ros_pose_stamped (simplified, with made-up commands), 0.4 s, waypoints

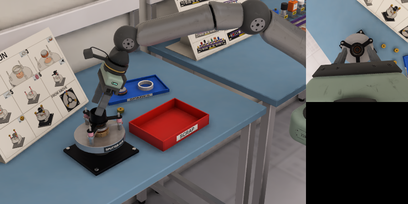R 694 -397 1031, 38 -22 -90, -50 -87 0, 63. Base. Camera 1445 669 1810, -58 -63 -51, -73 68 -2
pose: {position: {x: 0.6940, y: -0.3973, z: 1.0309}, orientation: {x: 0.941, y: -0.252, z: 0.217, w: 0.057}}
gripper: {position: 0.0629}
base: {forward: 0.0000, left: 0.0000, turn_left: 0.000}

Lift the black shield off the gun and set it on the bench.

pose: {position: {x: 0.6947, y: -0.3964, z: 1.0063}, orientation: {x: 0.941, y: -0.253, z: 0.217, w: 0.055}}
base: {forward: -0.0002, left: 0.0000, turn_left: 0.000}
